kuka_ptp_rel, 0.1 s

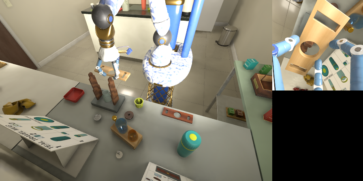R joints 78 12 62 113 -17 60 -8, 408 -164 298, 2 -7 -100, 100 -1 2, 63, tips 0 -49 147, 28 19 145, -29 19 145. Torso joints 586. Base. Camera 799 148 679, -62 -29 -73, -37 93 -5

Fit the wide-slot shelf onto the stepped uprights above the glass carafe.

PTP_REL {A1 0.02, A2 3.41, A3 -1.79, A4 -3.10, A5 -1.47, A6 1.82, A7 -2.20}
GRIP(47.7)
